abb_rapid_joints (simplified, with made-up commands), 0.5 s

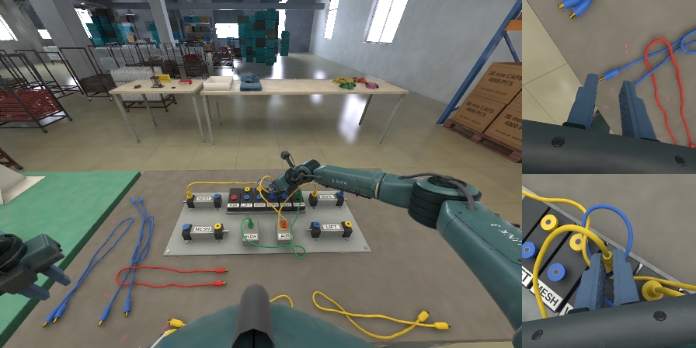R joints 73 26 -96 66 -96 29 -4, 651 -69 91, 50 48 -72, 70 -72 0, 10. L joints 22 111 -50 125 93 -59 -108, 269 450 152, 0 0 -100, 77 -64 0, 24. Torso joints 426. Base. Head -2 39. Camera 114 -2 585, 78 -2 -63, -3 -100 0
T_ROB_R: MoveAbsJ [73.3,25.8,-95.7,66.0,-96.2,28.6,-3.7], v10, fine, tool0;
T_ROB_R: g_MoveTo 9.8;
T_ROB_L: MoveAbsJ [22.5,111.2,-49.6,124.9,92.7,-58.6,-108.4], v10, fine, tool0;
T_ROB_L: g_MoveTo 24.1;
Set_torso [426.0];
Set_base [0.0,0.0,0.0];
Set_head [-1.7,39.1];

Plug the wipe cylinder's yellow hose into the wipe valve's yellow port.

T_ROB_R: MoveAbsJ [70.8,25.2,-95.1,63.8,-95.4,25.6,-6.7], v30, fine, tool0;
T_ROB_R: g_MoveTo 0.0;
T_ROB_L: MoveAbsJ [22.3,110.6,-49.1,124.6,92.7,-59.2,-108.3], v10, fine, tool0;
Set_base [0.0,-0.1,0.0];
Set_head [-1.6,39.1];
